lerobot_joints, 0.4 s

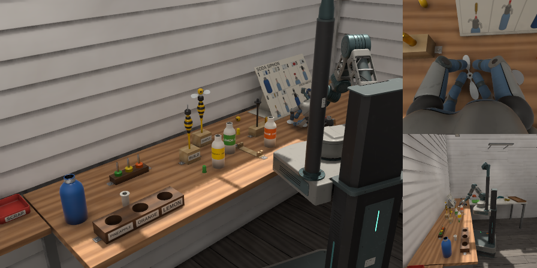R joints 93 -74 39 120 -25 -16 102, 550 -194 40, 68 19 -71, -29 -82 -50, 24, tips 0 -21 158, 21 0 157, 0 22 158, -22 0 158. Torso joints 579. Base. Camera -1090 977 859, 85 -34 -41, -38 -92 -3
{"j1.pos": 92.9, "j2.pos": -73.9, "j3.pos": 38.9, "j4.pos": 119.5, "j5.pos": -24.6, "j6.pos": -16.3, "j7.pos": 101.5, "grip.pos": 15, "thumb_x.pos": 0.0, "thumb_y.pos": -21.1, "thumb_z.pos": 157.6, "index_x.pos": 21.2, "index_y.pos": 0.0, "index_z.pos": 157.2, "middle_x.pos": 0.0, "middle_y.pos": 22.0, "middle_z.pos": 158.5, "ring_x.pos": -22.1, "ring_y.pos": 0.0, "ring_z.pos": 158.4, "t1.pos": 578.5, "forward.pos": 0.0, "left.pos": 0.0, "turn_left.pos": 0.0}

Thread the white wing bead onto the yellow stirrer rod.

{"j1.pos": 92.6, "j2.pos": -73.6, "j3.pos": 33.9, "j4.pos": 120.7, "j5.pos": -24.3, "j6.pos": -12.9, "j7.pos": 103.1, "grip.pos": 13, "thumb_x.pos": 0.0, "thumb_y.pos": -21.0, "thumb_z.pos": 158.3, "index_x.pos": 21.3, "index_y.pos": 0.0, "index_z.pos": 157.1, "middle_x.pos": 0.0, "middle_y.pos": 19.0, "middle_z.pos": 157.5, "ring_x.pos": -19.1, "ring_y.pos": 0.0, "ring_z.pos": 157.4, "t1.pos": 578.5, "forward.pos": 0.2, "left.pos": 0.0, "turn_left.pos": 0.0}
